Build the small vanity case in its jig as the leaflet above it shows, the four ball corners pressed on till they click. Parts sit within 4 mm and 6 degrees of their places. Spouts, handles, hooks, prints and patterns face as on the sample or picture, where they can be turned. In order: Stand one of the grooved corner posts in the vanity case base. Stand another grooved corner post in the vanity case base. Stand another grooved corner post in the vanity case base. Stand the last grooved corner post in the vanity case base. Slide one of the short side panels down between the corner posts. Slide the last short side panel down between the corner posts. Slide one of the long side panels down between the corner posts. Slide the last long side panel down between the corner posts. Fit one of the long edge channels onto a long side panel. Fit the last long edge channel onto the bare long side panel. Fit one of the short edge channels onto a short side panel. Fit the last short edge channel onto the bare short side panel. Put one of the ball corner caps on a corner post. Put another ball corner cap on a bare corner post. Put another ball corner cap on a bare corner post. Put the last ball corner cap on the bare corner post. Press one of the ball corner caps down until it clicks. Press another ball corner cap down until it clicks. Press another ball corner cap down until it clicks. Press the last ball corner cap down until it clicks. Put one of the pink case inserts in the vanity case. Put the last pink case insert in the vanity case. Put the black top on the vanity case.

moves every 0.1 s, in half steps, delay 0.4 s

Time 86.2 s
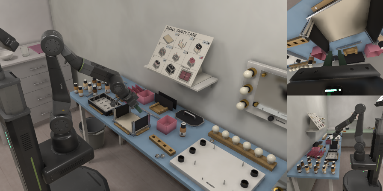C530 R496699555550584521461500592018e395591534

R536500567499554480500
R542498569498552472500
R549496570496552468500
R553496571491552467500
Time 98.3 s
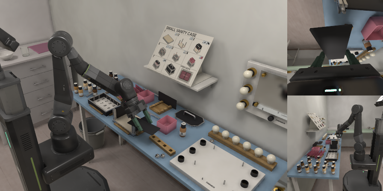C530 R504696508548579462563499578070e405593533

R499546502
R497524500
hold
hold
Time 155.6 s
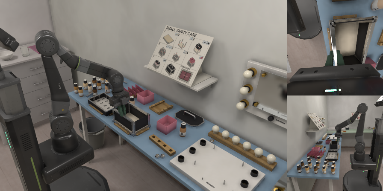C530 R472702547515599499573490568010e389591532

R513482509
R511490508
hold
R500498500
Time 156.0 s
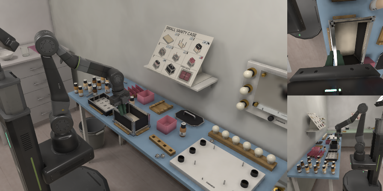C530 R472700547514599499573490568010e389591532

hold
hold
hold
R493502495
R490504490497500498500
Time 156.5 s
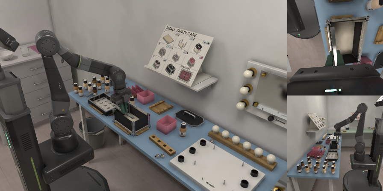C530 R474698548514599499573490568010e389591532

R488504489496502495500
R489504492
R493506495498500499500
R498510499
R498508503
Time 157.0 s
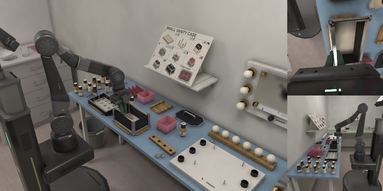C530 R473698547515599497573491568010e388591532

R495506504
R496504502502500501500
R500506500503500502500
R503508500505500503500
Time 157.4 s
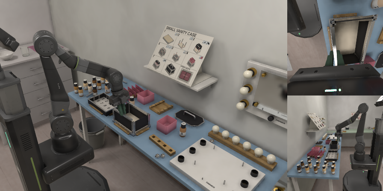C530 R472700546516599496573491568010e387591531

R501510498
R500506500502500501500
hold
hold
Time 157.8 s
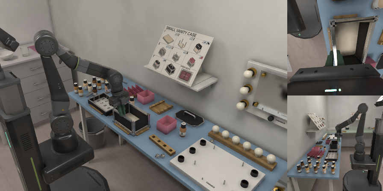C530 R471701546515599498573490568010e388591532

hold
R500494500
R503484502
R511478508
R516482511
R513490509
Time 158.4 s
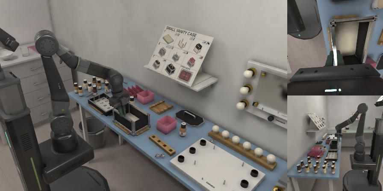C530 R472702546515599499573490567010e389591532

hold
hold
hold
R492502494489500505500
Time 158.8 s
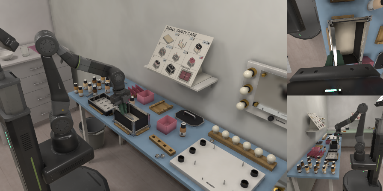C530 R474698548514599499573490567010e389591532

R487506491480500511500
R490510493484500509500
R496512499
R496508502
R496510502
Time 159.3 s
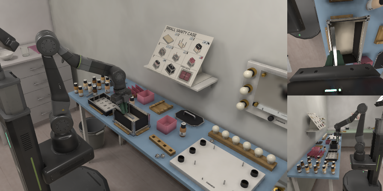C530 R474698547513599497573493568010e390591532

R497534500502500501500
R500562500503500502500
R502580501503500502500
R500598497504500505500
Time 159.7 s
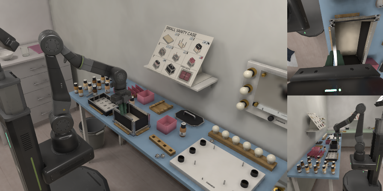C530 R472700547509599490573500568010e393591534

R500574497
hold
R497522498
hold
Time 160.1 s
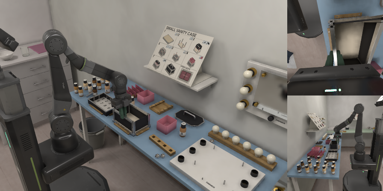C530 R472709547508599491573500568011e399592537

R498518499
R498508499
R498494499
R498480499
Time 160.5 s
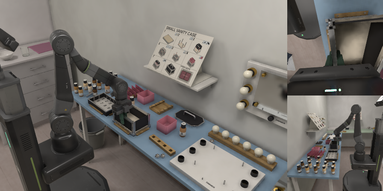C530 R473716547507599493573500568010e404593539

R500468500
R500464500
R500464500
R500462500
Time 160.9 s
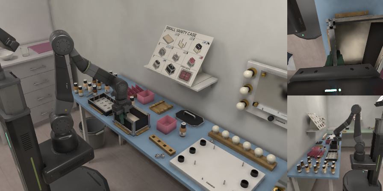C530 R472715547507600493573500568010e404593539

R500464500
R498464499
R498466499
R493470493
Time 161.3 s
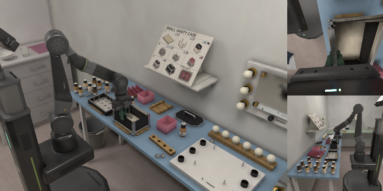C530 R472708547507600493573500568010e399592536

R491478489
R494488491
R498496496
hold
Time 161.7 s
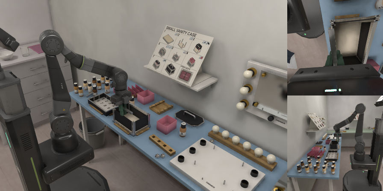C530 R472700547507600493573500568010e394591534

hold
R504506508
R508512513
R508510510
hold
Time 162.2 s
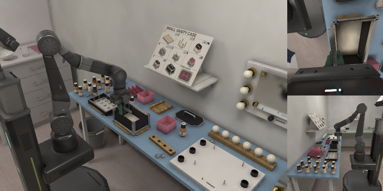C530 R471698545507600493573500568010e391591533

hold
hold
R500514500498500499500
R500528500
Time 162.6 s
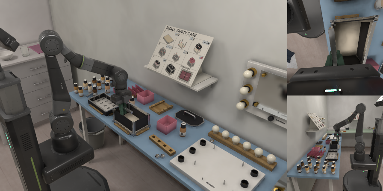C530 R472700547506600492573500568010e393591534

R501538498497500498500
R501538498498500496500
R501536498498500496500
R501532498
R500524500
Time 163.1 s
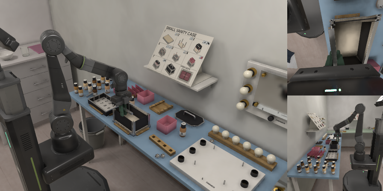C530 R473703547507599492573501568010e395591535

R497516500
R496506502
R498502503
R498504503
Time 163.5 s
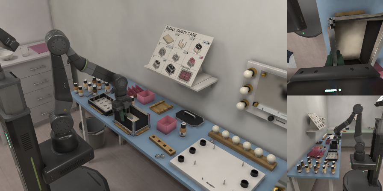C530 R473710546509599490573500568010e400592537

R499506502503500502500
R498508499
R498508499503500502500
R499506502502500504500
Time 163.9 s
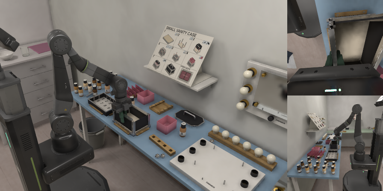C530 R473713547509599490573500568010e401592538

hold
R500500500500500500500
R498498499
R498500499500500500513
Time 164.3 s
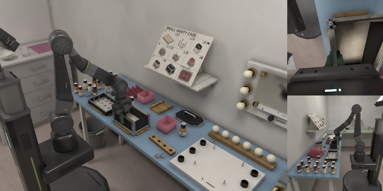C530 R473715547508599492573500568010e403592539

hold
R500504500
hold
hold
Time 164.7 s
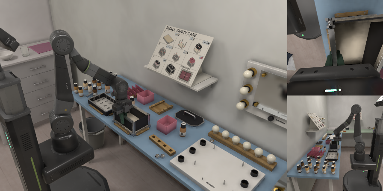C530 R473715547507599493573500568010e404592539

hold
hold
hold
R497480500
